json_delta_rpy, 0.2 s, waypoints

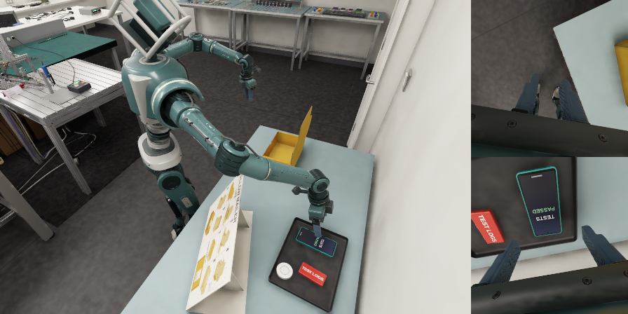R 391 -677 120, 16 -20 -97, 80 60 1, 90. L 532 124 219, 11 0 -99, 1 -100 0, 30. Base. Camera -131 -1030 926, 33 68 -66, 89 -45 -1

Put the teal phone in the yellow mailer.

{"right": {"position": {"x": 3.5, "y": -8.0, "z": -7.0}, "rotation": {"roll": -0.8, "pitch": 0.0, "yaw": -4.3}}, "left": {"position": {"x": 0.0, "y": 0.1, "z": -0.2}}, "base": {"forward": 0.1, "left": 0.2, "turn_left": 0.0}}
